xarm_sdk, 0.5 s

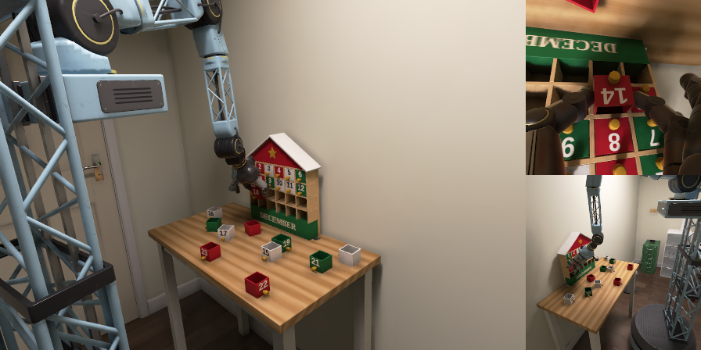R 749 94 160, 62 6 -79, 7 99 13, 46, tips 0 -36 176, 30 95 176, 0 33 177, -30 95 176. Camera -294 -697 562, 78 57 -25, 57 -82 -7
arm.set_servo_cartesian([749.3, 93.8, 159.6, 170.4, 37.2, 169.8])
arm.set_gripper_position(254)
arm.move_thumb(0.0, -36.4, 175.6)
arm.move_index(30.3, 94.5, 176.0)
arm.move_middle(0.0, 32.5, 177.4)
arm.move_ring(-30.3, 94.9, 176.5)

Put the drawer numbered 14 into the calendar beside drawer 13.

arm.set_servo_cartesian([749.3, 94.0, 159.7, 170.4, 37.2, 169.9])
arm.set_gripper_position(270)
arm.move_thumb(0.0, -37.4, 175.6)
arm.move_middle(0.0, 34.0, 177.6)
